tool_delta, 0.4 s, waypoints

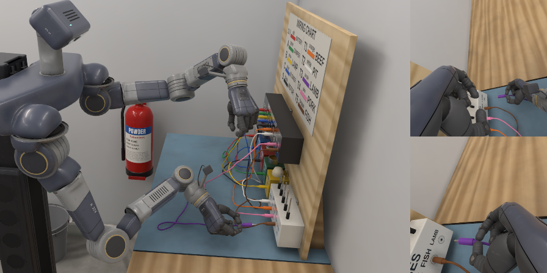R 161 724 944, 91 41 10, -1 26 -97, 0, tips 17 36 106, 19 53 109, 7 45 63, -10 43 56, -22 42 51. L 122 457 1034, -1 100 3, -35 -3 94, 10, tips 17 -29 107, 18 -65 108, 6 -43 74, -10 -40 66, -21 -39 59. Base. Camera 786, 3 41 91, 100 -7 0

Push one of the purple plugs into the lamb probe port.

R502503538500494524500t501509495i502491494m500500500r500500500l500500500 L501498500500500498501t500501501i500501500m500500500r500500500l500500499 B501500500
